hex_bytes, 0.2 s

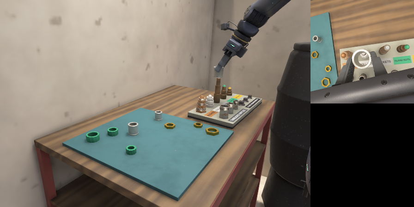R 261 155 900, -43 87 25, 51 1 86, 38. Base. Camera 1168, 0 32 95, 100 0 0

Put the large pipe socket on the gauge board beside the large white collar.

898A0B7E977D7F690AFF0800800800
